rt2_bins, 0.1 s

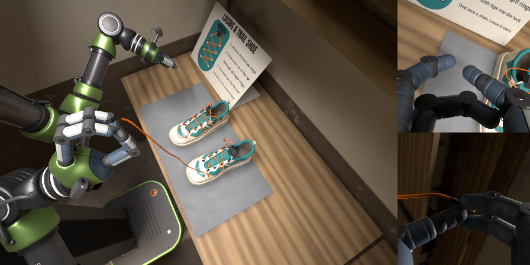R 311 23 575, 75 7 66, -64 35 69, 0, tips 0 -6 128, 12 5 131, -12 3 129. L 518 397 241, 62 -2 -79, 26 -94 23, 0, tips 0 8 145, 12 -17 147, -12 22 98. Base. Camera 361 -136 800, 19 37 -91, 89 -45 0

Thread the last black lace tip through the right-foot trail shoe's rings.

0 127 127 129 128 128 128 255 128 128 128 128 128 128 128 128 128 128 128 128 128 128 128 255 128 128 128 128 128 128 128 128 128 128 128 128
